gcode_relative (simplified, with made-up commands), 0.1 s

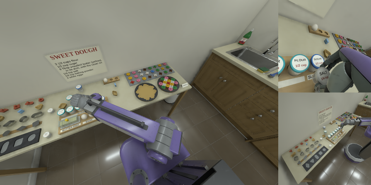R 550 268 124, 1 1 -100, 68 -73 0, 36, tips 15 17 122, 24 68 123, 6 68 123, -8 29 69, -17 31 61. Base. Camera 21 139 811, 53 -27 -80, -45 -89 0

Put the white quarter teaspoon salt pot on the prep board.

G91 G1 X-10.3 Y6.6 Z-13.1 A0.0 B0.1 C-0.4 S20.4
M100 (thumb) 0.4 2.1 -0.1
